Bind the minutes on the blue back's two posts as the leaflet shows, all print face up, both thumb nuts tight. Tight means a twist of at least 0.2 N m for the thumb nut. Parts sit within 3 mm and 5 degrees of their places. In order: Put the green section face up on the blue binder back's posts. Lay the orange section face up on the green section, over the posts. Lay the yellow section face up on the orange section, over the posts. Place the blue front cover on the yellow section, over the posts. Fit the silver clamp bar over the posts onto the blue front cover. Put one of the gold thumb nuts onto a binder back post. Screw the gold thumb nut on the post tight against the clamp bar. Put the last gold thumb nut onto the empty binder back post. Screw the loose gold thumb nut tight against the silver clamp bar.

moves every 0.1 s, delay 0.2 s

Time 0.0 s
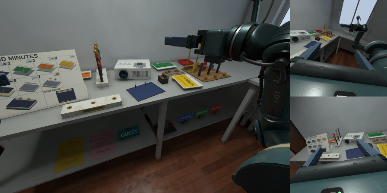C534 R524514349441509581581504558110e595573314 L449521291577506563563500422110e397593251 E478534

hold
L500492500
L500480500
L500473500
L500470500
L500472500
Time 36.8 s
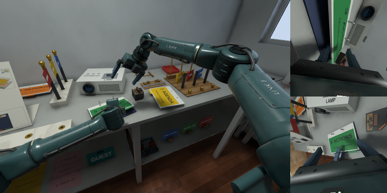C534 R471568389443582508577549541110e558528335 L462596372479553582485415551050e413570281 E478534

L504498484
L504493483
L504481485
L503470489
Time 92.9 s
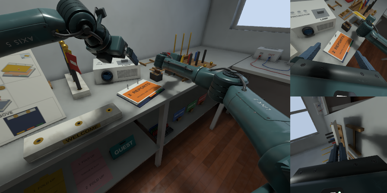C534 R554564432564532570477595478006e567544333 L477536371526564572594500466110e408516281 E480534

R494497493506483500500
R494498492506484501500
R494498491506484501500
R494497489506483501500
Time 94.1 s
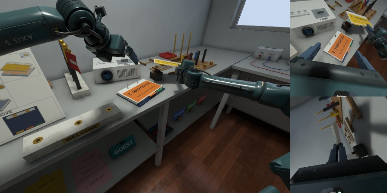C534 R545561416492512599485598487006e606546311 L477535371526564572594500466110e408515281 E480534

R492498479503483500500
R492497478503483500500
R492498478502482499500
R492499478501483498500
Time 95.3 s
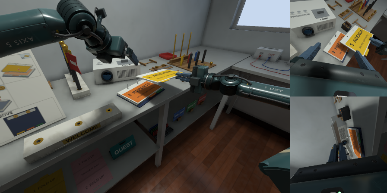C534 R535561386425517564508598483006e621543290 L477536371526564572594500466110e408516281 E480534

R495500484499490496500
R496500488499493497500
R498499491498495498500
R499499495499497500500
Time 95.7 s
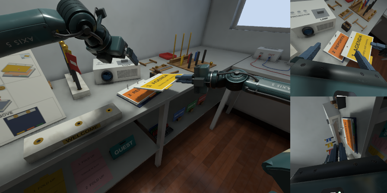C534 R533561378418525551519597483006e621543289 L477536371526564572594500466110e408516281 E480534

R499499498
hold
R500499500500500500500
R500500500
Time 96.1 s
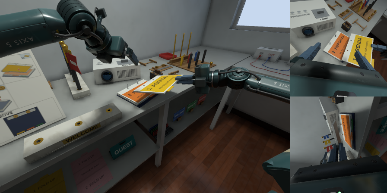C534 R532561376416527547521596482006e621543289 L477536371526564572594500466110e408516281 E480534

hold
hold
R487500510500501500500
R474502520501503500500
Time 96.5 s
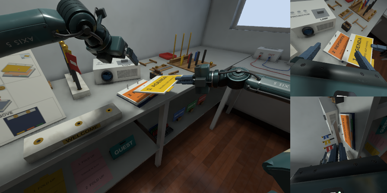C534 R532561377416527547521596482006e621543289 L477536371526564572594500466110e408516281 E480534

R467503526501504500500
R466503527501504500500
R468502525501504500500
R471503523501504500500
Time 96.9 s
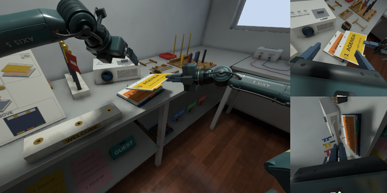C534 R519562387419527551521596482006e614545302 L477536371526564572594500466110e408516281 E480534

R479506517500503500500
R487509510500502500500
R494508505
R499506501
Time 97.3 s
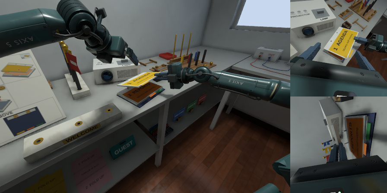C534 R509565394421528555521596482006e606544311 L477536371526564572594500466110e408516281 E480534

R501503500
hold
hold
hold
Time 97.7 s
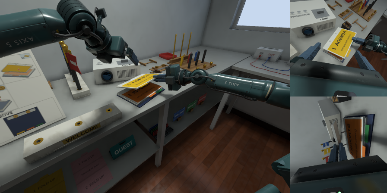C534 R509567395421528555521596482006e606545311 L477536371526564572594500466110e408516281 E480534

hold
R499503499
R499505498500501501500
R499506498
R500505499
R500506500
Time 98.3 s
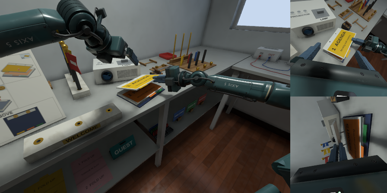C534 R509569394422527556521596482006e606545311 L477536371526564572594500466110e408516281 E480534

R500505500
R500503500
hold
hold
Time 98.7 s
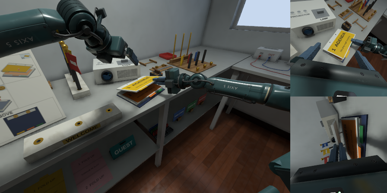C534 R509571394422527556521596482006e606546311 L477536371526564572594500466110e408516281 E480534

R500500500500500500500
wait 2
R499500501500500500540
R498500501500500500540
R497500501500500500540
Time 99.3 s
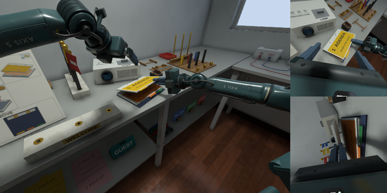C534 R509571394422528556521596482006e606546311 L477536371526564572594500466110e408516281 E480534

R497501501500500499533
R497503501497500495500
R498507500494499490500e494490506
R499508501492499487500
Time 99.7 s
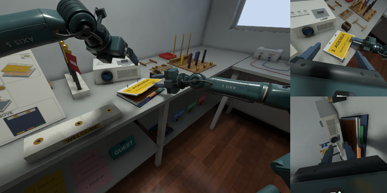C534 R508572395422529556523596481040e605546312 L477536371526564572594500466110e408516281 E480534

R500509501491500487500
R501507500492501488500
R503506498493500490500
R506504495496500494500
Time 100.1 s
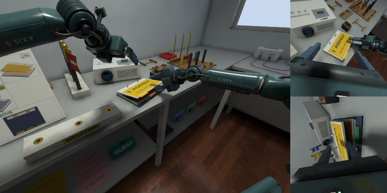C534 R508575395430552550542586469050e601540316 L477536371526564572594500466110e408516281 E480534

R510501492
R513496490
R514490490
R511480492
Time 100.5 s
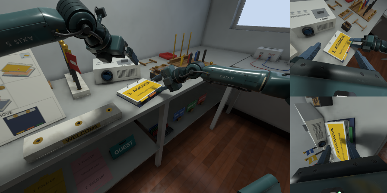C534 R512575392433557548546582466050e603539314 L477536371526564572594500466110e408516281 E480534

R508471493
R506469495
R506474496
R503483497
